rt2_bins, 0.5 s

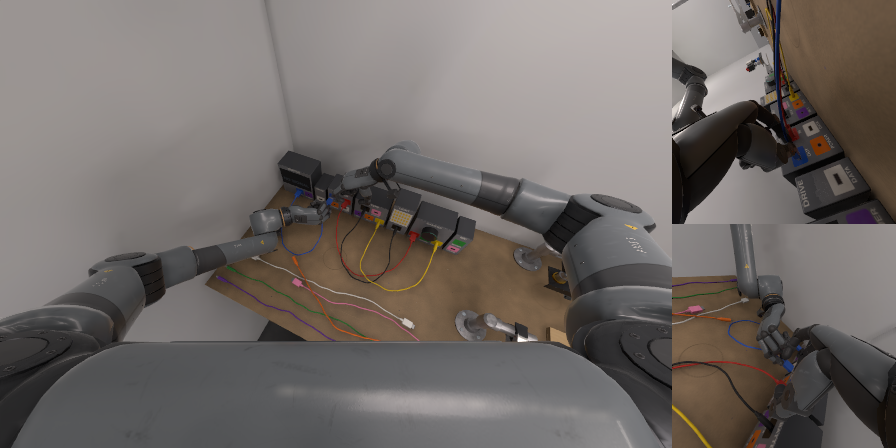R 556 -49 980, -1 5 -100, 23 97 5, 25, tips 17 18 108, 27 75 109, 6 44 75, -13 40 67. L 601 42 906, 84 -50 -22, 49 87 -8, 0, tips 26 -45 121, 25 -63 123, 6 -35 76, -12 -33 68. Base. Head 0 58. Camera 119 0 1548, 53 0 -85, 0 -100 0

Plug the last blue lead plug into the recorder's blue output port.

0 128 128 128 128 128 128 189 128 128 128 128 128 128 128 128 128 128 128 128 132 124 126 124 126 126 255 128 128 128 128 128 128 128 128 128 128 128 128 128 128 128 128 128
